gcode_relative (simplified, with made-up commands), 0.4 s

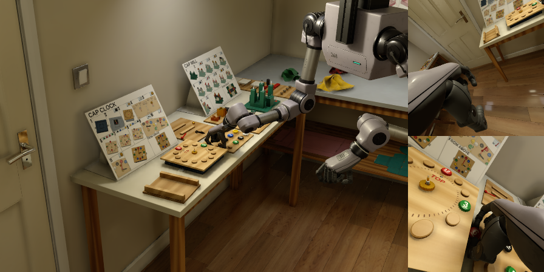R 440 -376 11, 3 2 -100, 34 -94 -1, 13, tips 15 26 109, 22 63 110, 5 45 64, -12 43 57, -28 40 52. L 420 330 173, 0 0 -100, -87 50 0, 28, tips 16 -17 109, 24 -76 110, 5 -43 74, -11 -40 65, -27 -38 59. Base. Camera 1546 1363 1037, -47 -78 -42, -86 51 0

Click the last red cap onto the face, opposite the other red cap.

T1 G91 G1 X-0.1 Y0.1 Z4.0 A0.0 B0.0 C0.0 S0.0
T1 M100 (thumb) -0.2 -4.0 1.1
T1 M100 (index) 1.0 2.8 2.1
T1 M100 (middle) 0.0 0.0 1.4
T1 M100 (ring) -0.1 -1.2 1.4
T2 G91 G1 X0.0 Y0.0 Z0.0 A0.0 B0.0 C0.0 S27.6
